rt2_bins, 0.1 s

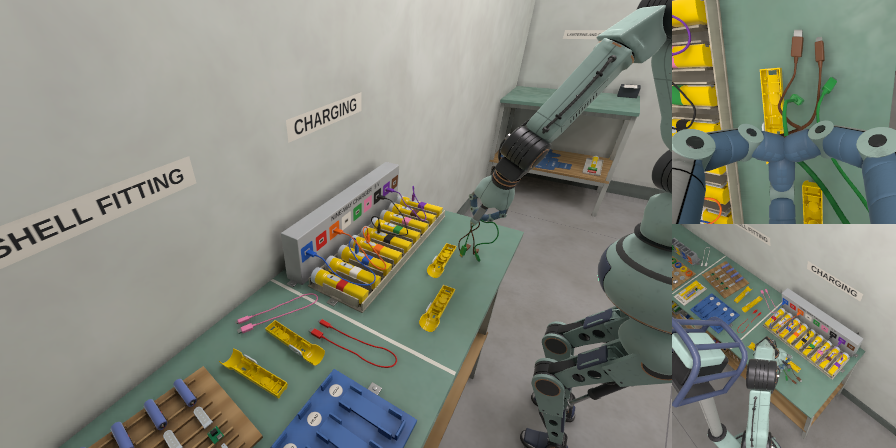R 382 205 161, 31 -21 -93, -77 51 -38, 0, tips 0 -6 133, 7 3 131, -7 2 131. Base. Camera 194 1087 679, 52 -67 -53, -81 -59 -4

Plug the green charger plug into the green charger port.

0 127 133 118 128 128 128 255 128 128 128 128 128 128 128 128 128 128 128 128
